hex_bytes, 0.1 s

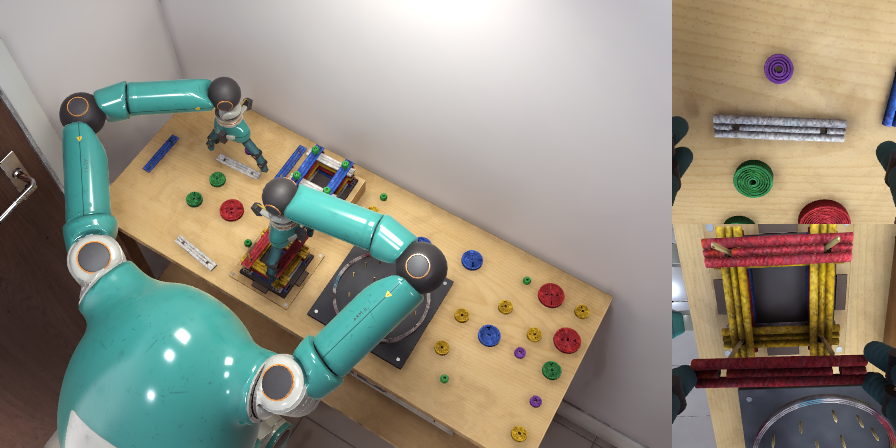R -130 1494 746, 0 100 0, 52 0 85, 114, tips 0 -69 145, 12 62 146, -12 62 146. L -268 1557 1040, 0 100 0, 87 0 -50, 126, tips 0 74 145, 12 -73 146, -12 -72 147. Base. Camera 1612, -2 88 48, 100 2 0

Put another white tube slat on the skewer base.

8108038187F88027F036C8008008008008008008008008007F17F7880800800800000800800800800800800800800800800800800
